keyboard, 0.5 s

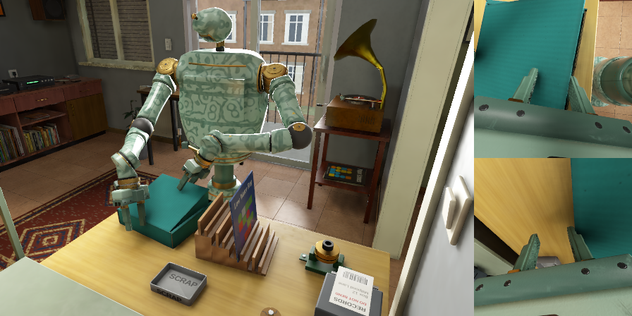R -324 594 807, 15 92 -37, 51 25 83, 46. L -188 550 989, -53 84 9, 52 24 82, 49. Base. Camera 662, 0 40 91, 100 -1 0

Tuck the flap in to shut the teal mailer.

L> d5 f30 w6 i10 l6 x2
